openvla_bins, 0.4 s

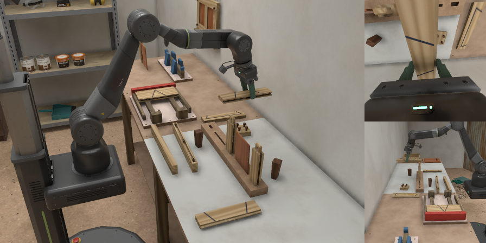R 276 -119 1445, 26 79 55, -32 -47 82, 56. Base. Camera 864, -1 -87 -50

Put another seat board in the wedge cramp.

57 96 184 128 128 128 104 128 128 128
